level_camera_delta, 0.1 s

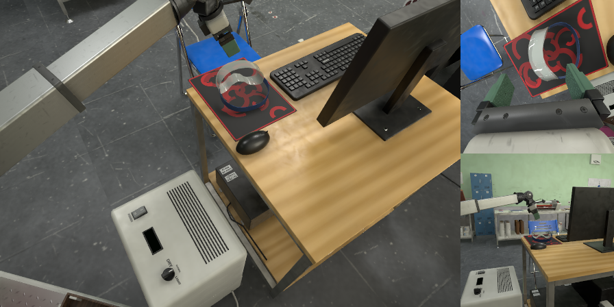R -1 515 733, 42 90 11, 26 0 -97, 94. Camera 692, 1 84 55, 100 -1 0

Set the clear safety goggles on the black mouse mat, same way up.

done
